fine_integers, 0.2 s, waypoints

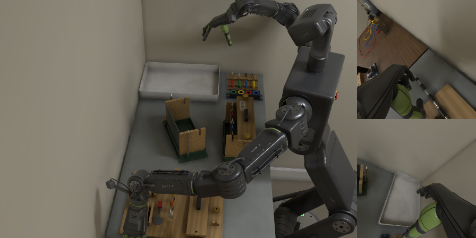R 470 -246 330, 0 0 -100, 100 1 0, 96, tips 15 -12 123, 21 106 124, 4 106 125, -13 107 122, -28 104 102. L 443 625 65, 4 -24 -97, 14 -96 25, 29, tips 16 -16 108, 16 -78 110, 6 -43 75, -10 -40 66, -22 -39 59. Base. Camera -61 1376 1390, 30 -68 -67, -92 -40 -1
47003,-24618,32964,-22116,-22299,59,9600,1495,-1203,12307,2111,10564,12424,395,10633,12532,-1254,10668,12163,-2815,10436,10223,44261,62490,6511,28848,2060,298,2944,1617,-1604,10826,1615,-7750,10963,603,-4347,7470,-973,-4017,6611,-2173,-3946,5939,0,0,0

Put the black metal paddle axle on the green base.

47003,-24637,32963,-22113,-22294,39,9600,1492,-1200,12307,2112,10562,12425,393,10631,12533,-1256,10666,12164,-2816,10434,10224,44472,61894,6432,29256,-735,49,1605,1701,-2553,10648,1715,-6751,10763,605,-4345,7458,-968,-4024,6576,-2158,-3947,5950,-5,-12,2
